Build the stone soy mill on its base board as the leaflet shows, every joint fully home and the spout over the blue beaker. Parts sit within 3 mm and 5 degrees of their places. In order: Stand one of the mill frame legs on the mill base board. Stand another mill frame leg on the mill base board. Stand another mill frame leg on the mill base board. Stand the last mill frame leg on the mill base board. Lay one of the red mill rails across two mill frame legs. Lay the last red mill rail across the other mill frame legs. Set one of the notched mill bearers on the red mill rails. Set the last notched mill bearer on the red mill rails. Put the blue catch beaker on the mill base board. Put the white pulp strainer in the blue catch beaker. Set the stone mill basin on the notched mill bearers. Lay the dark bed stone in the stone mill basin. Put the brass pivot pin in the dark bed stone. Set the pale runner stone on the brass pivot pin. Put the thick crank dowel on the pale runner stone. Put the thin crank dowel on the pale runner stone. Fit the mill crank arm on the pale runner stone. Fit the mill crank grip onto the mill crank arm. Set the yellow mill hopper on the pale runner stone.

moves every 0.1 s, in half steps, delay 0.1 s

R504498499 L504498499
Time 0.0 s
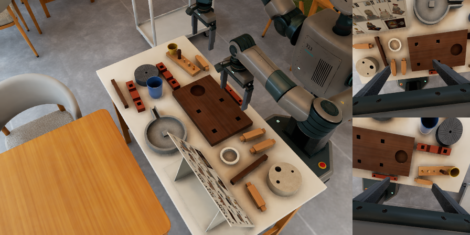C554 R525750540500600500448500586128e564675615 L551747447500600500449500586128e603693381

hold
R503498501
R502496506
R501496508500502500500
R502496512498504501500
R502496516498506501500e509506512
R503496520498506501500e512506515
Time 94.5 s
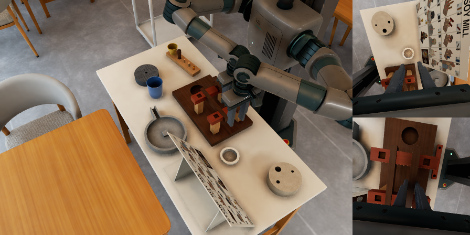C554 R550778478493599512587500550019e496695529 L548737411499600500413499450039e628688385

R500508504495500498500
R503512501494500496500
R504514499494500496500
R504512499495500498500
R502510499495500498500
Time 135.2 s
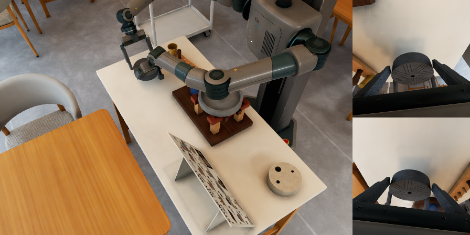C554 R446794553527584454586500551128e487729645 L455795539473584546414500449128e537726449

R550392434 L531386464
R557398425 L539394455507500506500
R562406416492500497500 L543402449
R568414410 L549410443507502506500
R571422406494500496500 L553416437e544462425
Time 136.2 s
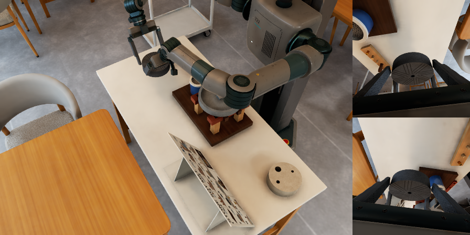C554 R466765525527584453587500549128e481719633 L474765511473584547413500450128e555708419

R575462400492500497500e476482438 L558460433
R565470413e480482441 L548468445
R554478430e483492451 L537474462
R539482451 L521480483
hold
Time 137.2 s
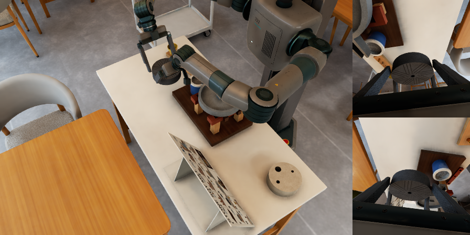C554 R477760510527584453587499549128e478715623 L485761496474584547413500451128e567707407

B486520500
B479530500
B472538500
B467545500
B463551500
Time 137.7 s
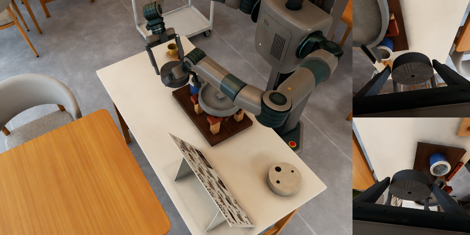C554 R493760502527584453587499549128e496714615 L501761488474584547413501450128e586707398

B462553499
B461553500
B463551500
R511492485 B465548500
B470542500
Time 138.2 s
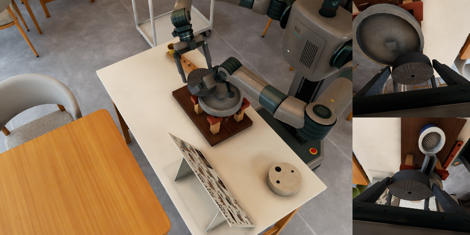C554 R524760488527584453587499549128e527715601 L532760474474584547413500451128e615707385

B475534500
B482525500
B489515500
hold
hold
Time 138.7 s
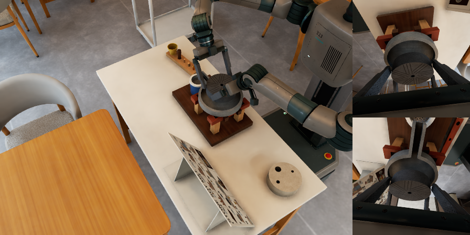C554 R540760481527584453587499549128e540715595 L548760467474584547413500451128e628707379

hold
hold
hold
hold
hold
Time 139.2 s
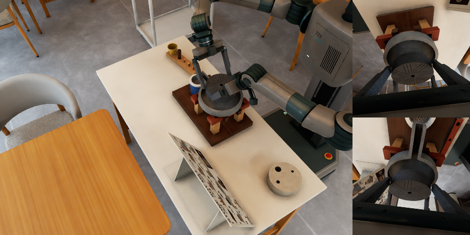C554 R539760482527584453587499549128e539715596 L547761468474584547413500451128e628707379

hold
R511496483493500498500 L493492516504502505500
R510500481491500499500 L494496513
R512510480490500497500 L495504515501502504500
R513516482489500498500 L495510515
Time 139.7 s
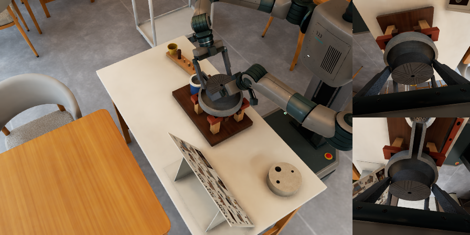C554 R539761481527584452587500548128e539716596 L547761467474585546413500451128e628707379

R513512484 L496508517
L496500519
hold
hold
hold
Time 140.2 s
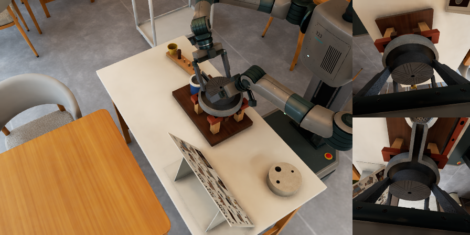C554 R539764481527583451588500548128e540717597 L546764467474586545413499451128e627708379

hold
R515502483 L498500518506500504500
R517512483493498498500 L500508517
R517512483 L502508516
L499502515
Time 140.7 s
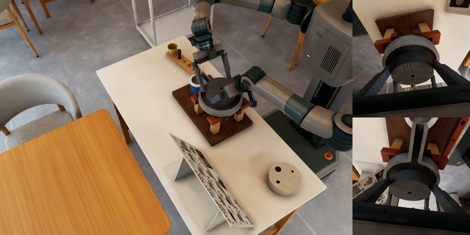C554 R539767481527583451587501548128e540719597 L547767467474586544413499451128e627709379

R515500483 L498498516
R513502484 L498498516
R513504484 L496502517
R513506484 L496504517
R513506484 L496504519
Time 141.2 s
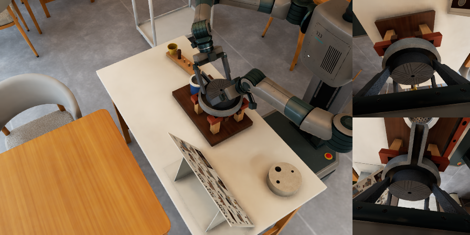C554 R539769481527583451588500548128e539720597 L547769467474586544413499451128e627711379

R513508484 L496504519
R513506484 L496504519
R513506484 L496502519
R513502484 L496500519
hold
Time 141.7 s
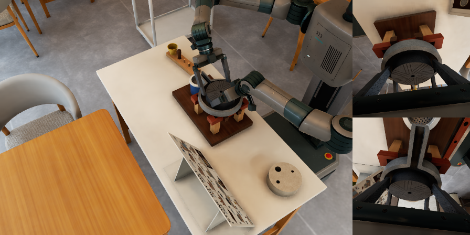C554 R539771481527582450587500548128e539721597 L547771467474586545413499451128e627712379

L496500519506500504500
hold
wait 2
R508500493497500499500 L499498509503500501500
R502498499498500501510 L501498504500500500510
R500496500 L501498502
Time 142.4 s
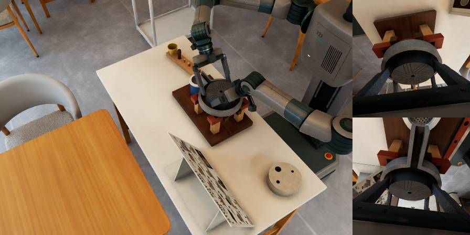C554 R539771481528582450587500548128e540721597 L547771467474585545413499451128e627712379

R499494503 L502496499
R494480513 L507482491
R488460526501500502497 L515462477
R480440544 L524438463498500501500
R478434560506498504488 L538428449495500498500
